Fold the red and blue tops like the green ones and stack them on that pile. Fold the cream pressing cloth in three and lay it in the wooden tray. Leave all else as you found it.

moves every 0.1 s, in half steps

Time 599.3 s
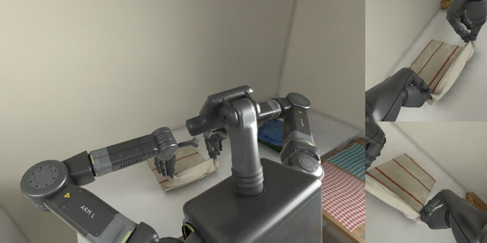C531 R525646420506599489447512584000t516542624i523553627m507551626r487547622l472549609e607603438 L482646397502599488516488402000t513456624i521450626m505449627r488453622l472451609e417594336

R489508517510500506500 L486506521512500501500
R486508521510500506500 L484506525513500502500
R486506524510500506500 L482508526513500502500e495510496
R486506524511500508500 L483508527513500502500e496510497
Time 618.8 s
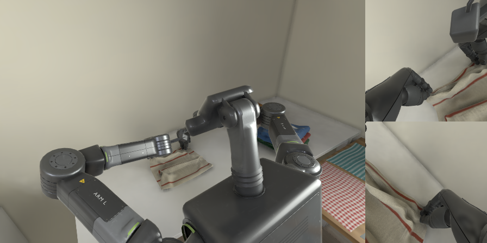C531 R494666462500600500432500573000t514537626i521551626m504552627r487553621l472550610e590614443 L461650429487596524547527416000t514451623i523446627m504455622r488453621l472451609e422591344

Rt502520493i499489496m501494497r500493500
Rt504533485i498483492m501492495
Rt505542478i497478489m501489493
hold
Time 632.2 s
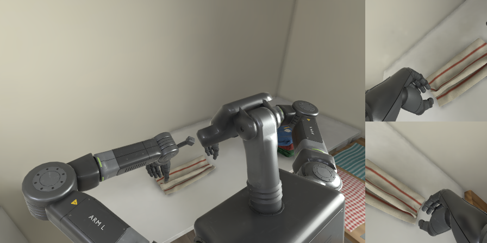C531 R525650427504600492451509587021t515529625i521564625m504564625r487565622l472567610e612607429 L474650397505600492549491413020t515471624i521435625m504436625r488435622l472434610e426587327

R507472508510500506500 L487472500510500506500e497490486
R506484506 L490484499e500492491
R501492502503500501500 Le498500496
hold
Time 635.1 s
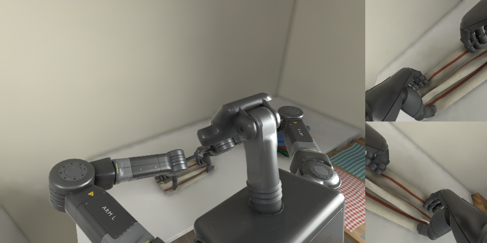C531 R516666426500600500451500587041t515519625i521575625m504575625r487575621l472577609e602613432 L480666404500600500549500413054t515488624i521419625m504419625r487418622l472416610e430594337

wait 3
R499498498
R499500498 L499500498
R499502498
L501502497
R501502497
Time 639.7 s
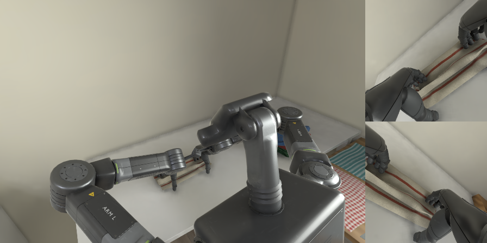C531 R514666429499600500451499587079t515500624i521594625m504594625r487593621l473593608e602614432 L478666406500600500549501413079t515500624i521407625m504403625r487407622l473406607e430595337

R497500504i500499500m500495501 Lm500504500
Ri500499500 Lm500504500
hold
Lm500503500
Rm500499500
Lm500502501
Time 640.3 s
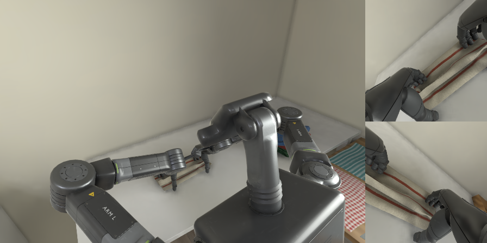C531 R513666430499600501451499587078t515500624i521593625m504592625r487593621l473593608e602614432 L478666406500600501549501413077t515500624i521407625m504408626r487407622l473406607e430595337

Rm501500500
Lm500501501
hold
Rm500501500
R499500498 Lm499500500
R499496498 L499496498
R500490500 L499490498
R500482500502500499500m500501500 L499482498m500499500
R500476500503500501500 L500476500503500501500
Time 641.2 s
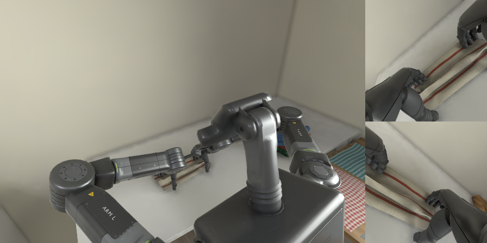C531 R513665430500600501451499587078t515500624i521593625m504593625r487593621l473594608e602614432 L478665406500600500549500413077t515500624i521407625m503408626r487407622l473406607e430595337

R499476498 L500476500504500503500
R500480500503500501500 L498480501504500503500
R498486501503500501500 L498486501
L497492499
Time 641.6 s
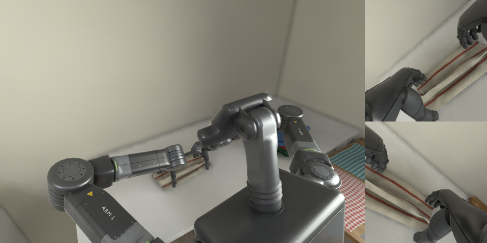C531 R513662430499600502451498587078t515500624i521593625m504593625r487593621l473594608e602612432 L478661407499600502549503413077t515500624i521407625m503407626r487407622l473406607e430593336

hold
hold
hold
R498496501501500502500t500505500i500494500m500494500r500494500l500494502 L497496504503500501500t500494500i500507500m501505499r500505500l500505502
R497494506504500503500t500511500i500488500m500489500r500488500l500489502 L494496510t500489500i500512500m501511499r500511500
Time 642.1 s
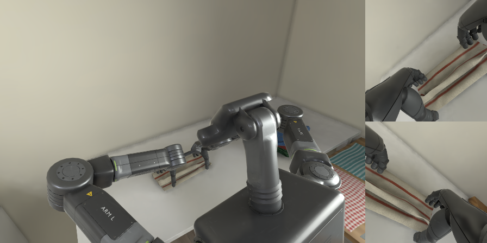C531 R513661431499600503451497587076t515501624i521592625m504592625r487592621l473592608e602612432 L477661407498600503549503413075t515499624i521408625m504408625r487407622l473407608e430593336

R497498506t500511500i500487500m500488500r500488500l499492501 L494500510503500501500t500494501i500503501m500501500r500506500
R498504501t500510500i500495500m500495500r500495500l499500499 L497504506t501483499i500508500m500504500r500506500l500506500
R499510498t500503500i500497500m500496500r500497500 L498510501t500498500i500503500m500504500l500503500
R499514498t500503500l500499499 L499514498t500499500i500503500m500505500l500503500
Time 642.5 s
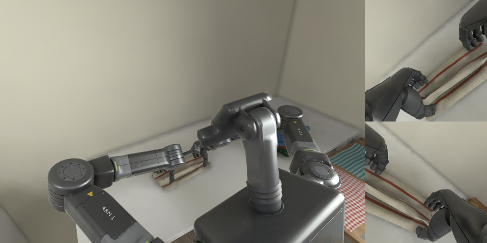C531 R512662432498600504451496587054t515513625i521581625m504582625r487582621l472584610e602613432 L477662409498600504549504413055t515486625i521417626m504413625r487416622l473415610e430594337

R499516498t500506500i500494500m500497500 L501516497i500499500m500503500e503504505
R501516497t500501500i500499500m500499500l500498500 L501516497i500500499
Rt500507499i500496500m500497500l500499500 Li500501500m500501500
Rt500498500i500502500m499500500 L501504497
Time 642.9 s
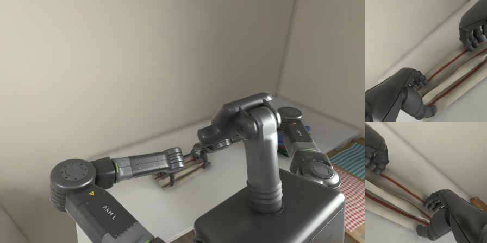C531 R512665432498600504451496587047t515516624i521578625m504579625r487580621l473582609e602614432 L477665409498600504549504413055t515488625i521418625m504418625r487417622l473416610e430595337

R499498498
Rm500501500
hold
hold
R501500497 L499500498
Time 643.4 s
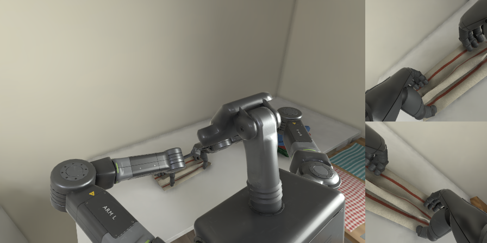C531 R512665432498600504451496587050t515515625i521579625m504579625r487580621l473582609e602615432 L477665409498600504549504413055t515488625i521419626m504418625r487417622l473416610e430595338

R501502497 L499502498
R501504497
R499502498 L499502498
R499502498
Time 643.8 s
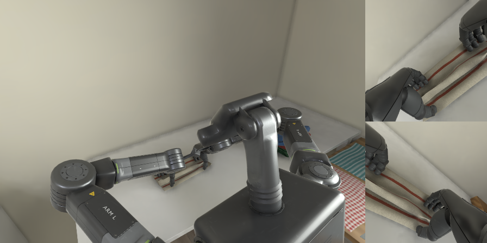C531 R512666432498600504451496587050t515515625i521579625m504579625r487580621l473582609e602615432 L477666409498600504549504413055t515488625i521419626m504418625r487417622l473416610e430595338

R499504498 L501502497
Lt500500499
hold
hold
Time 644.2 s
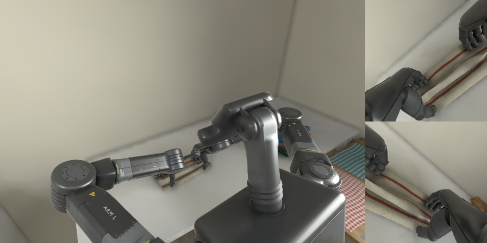C531 R512666432498600504451496587050t515514624i521579625m504579625r487580621l473582609e601615432 L477666409498600504549504413054t515488624i521419626m504418625r487417622l473416610e430596338

R502502499500500500500
hold
hold
R498502501500500500500t500497500i500503500m500503500r500502500l500503500 L498498501t500503501i500497500m500498500r500498500l500498500
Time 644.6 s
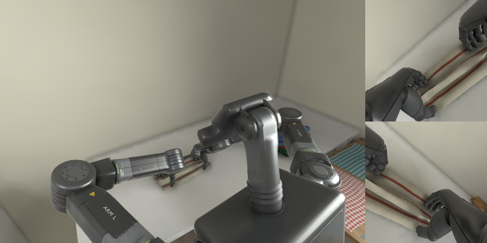C531 R512666432498600503451496587050t515514624i521579625m504579625r487580621l473582609e602615432 L477666409498600504549504413054t515488624i521419626m504418625r487417622l473416610e430596338

R497502504t500490500i500508500m500508500r500508500l500508500 L497498504500500500500t500510501i500492500m500492500r500492500l500495499
R496502505499500498500t500483499i500513500m500513500r500513500l500509499 L496500505t500517500i500486500m500487500r500487500l500491498
R496502505t500480499i500513500m500513500r500513500l501508498 L496500505499500498500t500518499m500489500l500492498
R497502504t501482498l500506497 L496500505t500515498m500493500l500494498
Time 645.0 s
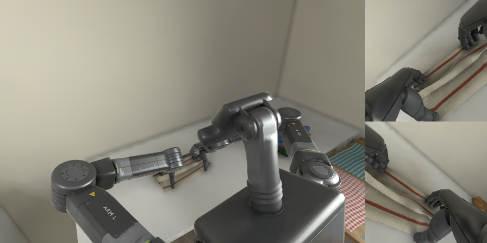C531 R512666433499600502451498587076t515500624i521591626m504590625r487592622l473590609e601615432 L476666410499600503549503413080t515502625i521406626m504407625r487406622l473407608e430596338

R497500504t500492499i500505500m500506500 L496500505l500496498
R497500504t500503501m500504500l499505498 L496498505t501500500m500501500r500501500l500499499
R496500505t500506501i500502500 L497498504t500489502i500503500m500503500r500506500l500503501
R496500505t500506501 L496498505t500480503i500507501m500505500
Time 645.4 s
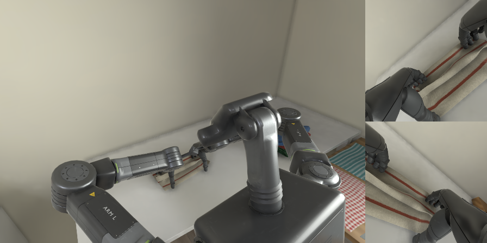C531 R511667434499600503451497587086t515496624i521596626m504596625r487596622l473595607e601615432 L475666411499600503549503413082t515504625i521406626m504407625r487408622l473409609e430596338

R496500505 L496498505t500497501i500499500m500501500r500499500l499496498
R496500505 L497498504t500495500i500501500m500502500r500501500l499499500
R497500504i500499500 Lt500494500i500503500m500503500r500503500l499500500
Rt500503501m500500501 Lt500495500i500503500m500502500
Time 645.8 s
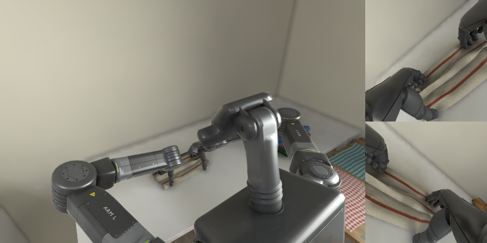C531 R510667435499600503451497587085t515497624i521596626m504597625r487596622l473595607e600615432 L475666412499600503549503413070t515496625i521410626m504410625r487410622l473410609e430596338

R500500500 Lt500498500m500502500r500504500l500502500
Rm500499501 Lt500501499r500503500l500502500
Lt500502499
Ri500499500 Lr500502500l500501500
Rt500502500 Li500501499m500502500r500502500l500502500
Lr500502500
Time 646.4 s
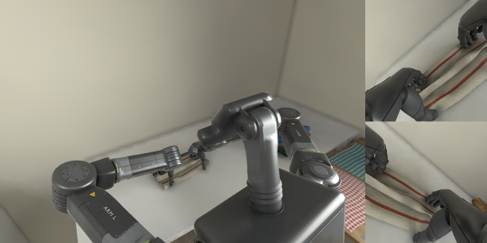C531 R510666435499600503451497587082t515498625i521595625m504596626r487596622l473595607e600615432 L475666412499600503549503413070t515497624i521411625m504412625r488415622l473414609e430597338

Lr500502500
Rt500502500m499500500 Lt500499500i500501500m500502500r500502500l500502500
R499496498i500500499 L499494498r500502500
R500490500m500500499 L499486498498500501500
R500480500497500499500 L500478500i500501500m500501500r500502500l500501500
R500470500t500499500i500501501 L500472500
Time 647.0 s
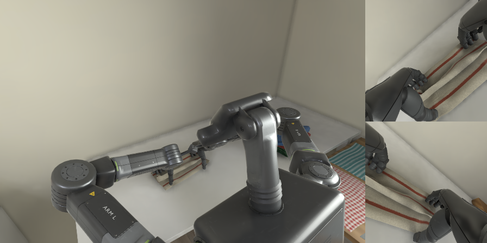C531 R510665436499600502451498587080t515500625i521595625m504595625r487596622l473595607e600615432 L475664412499600502549503413068t515496624i521412625m504414625r488418622l473416609e430595338

R500468500 L499472498499500498500t500501500i500498500m500495500r500491500l500495500
R500474500 L499474498t500506500i500492500m500490500r500485500l500487498
R497480499t500499500 L499480498
hold
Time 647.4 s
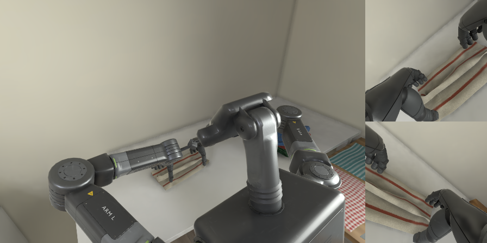C531 R510661436499600501451498587082t515499625i521596626m504595625r487596622l473595607e600613432 L475660412499600502549502413076t515499625i521407625m504408625r488407622l472408608e430593337

hold
L499498498l500499500
Ll500499500
Rt500502500i500499500m500496501r500497500l500497501 Lt500497500i500503500m500503500r500502500l500507503
R500498500t500508500i500493500m500491501r500492500l500492502 L500498500t500492500i500509500m500509500r500508500l500510503
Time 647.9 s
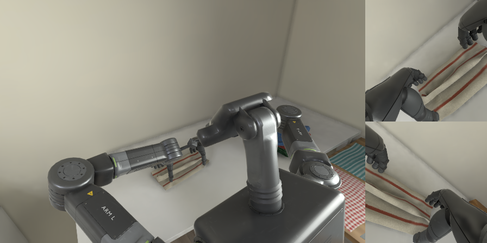C531 R510660436499600501451498587080t515499625i521595626m504593625r487594622l473592608e600612432 L475659412499600502549502413079t515500624i521406625m504406625r488405622l472407608e430593337

R499498503t500511500i500490500m500488501r500488500l500488502 L498498501t500488500i500512500m500512500r500511500l500511502
R497498504t500511500i500490500m500488500r500488500l499489500 L497498504t500488500i500512500m500512500r500511500l500511500
R497498504t500510500i500490500m500488500r500488500 L497498504t500489500i500512500m500512500r500511500l500511500
R496496502t500510500i500490500m500487500r500488500l500492499 L497498504t500490500i500512500m500512500r500512500l500512500
